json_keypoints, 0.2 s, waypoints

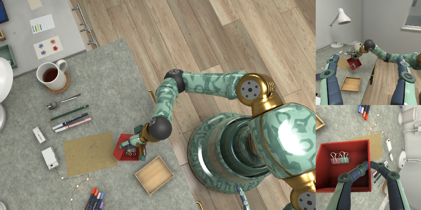R 503 -168 136, 71 -1 -70, 67 -27 69, 0, tips 0 -3 96, 0 5 96. L 314 70 339, 31 -95 -7, -95 -31 0, 83, tips 0 50 96, 0 -49 97. Camera 431 -58 1047, -9 -21 -97, -92 39 0
{"right": {"points": [417.3, -166.8, 220.3, 496.2, -165.8, 129.4, 509.6, -171.1, 143.2], "thumb": [0.0, -2.5, 95.9], "index": [0.0, 5.3, 95.8]}, "left": {"points": [277.1, 184.1, 347.6, 265.1, 54.3, 339.4, 363.3, 86.3, 338.9], "thumb": [0.0, 49.7, 96.4], "index": [0.0, -49.4, 96.7]}}

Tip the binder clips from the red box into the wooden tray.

{"right": {"points": [417.4, -167.7, 220.2, 496.2, -166.6, 129.1, 509.6, -172.0, 142.9], "thumb": [0.0, 17.9, 80.6], "index": [0.0, -22.4, 73.7]}, "left": {"points": [277.0, 182.8, 348.0, 265.0, 53.0, 339.7, 363.1, 85.0, 339.3]}}
